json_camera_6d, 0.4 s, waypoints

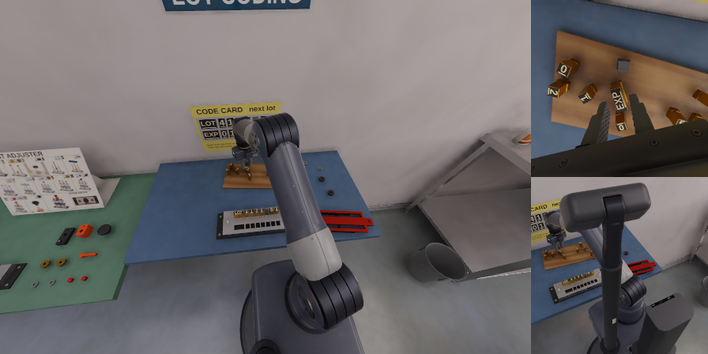R -94 -61 886, 0 64 77, 85 -40 34, 30. Base. Head -6 50. Camera 713, 0 -64 -77
{"arm": {"position": [-0.094, -0.061, 0.886], "rotation": [-0.523, -0.654, 0.546, 0.852, -0.400, 0.337], "gripper": 0.030}, "base": [0.000, 0.000, 0.000], "head": [-0.109, 0.879]}

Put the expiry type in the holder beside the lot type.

{"arm": {"position": [-0.094, -0.043, 0.908], "rotation": [-0.530, -0.650, 0.545, 0.848, -0.406, 0.341], "gripper": 0.030}, "base": [0.000, 0.000, 0.000], "head": [-0.109, 0.879]}
